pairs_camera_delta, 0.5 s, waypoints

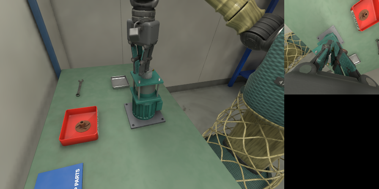R -2 -92 470, -4 78 62, -82 -38 43, 8. Camera 1234, 5 -79 -61

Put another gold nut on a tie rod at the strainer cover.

position x=-6 y=+24 z=+6 rotation rx=+0.1 ry=-11.7 rz=-8.6 grip=-8
